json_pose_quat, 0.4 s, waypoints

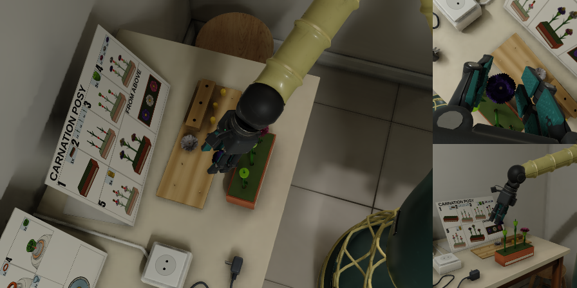R 643 12 211, 36 23 -90, 54 -84 0, 46. Base. Camera 451 449 1382, 16 -37 -92, -95 -30 -4
{"arm": {"position": [0.643, 0.012, 0.211], "rotation": [0.061, -0.937, -0.272, -0.212], "gripper": 0.046}, "base": [0.000, 0.000, 0.000]}

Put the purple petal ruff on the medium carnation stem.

{"arm": {"position": [0.588, 0.021, 0.245], "rotation": [0.055, -0.944, -0.248, -0.210], "gripper": 0.036}}
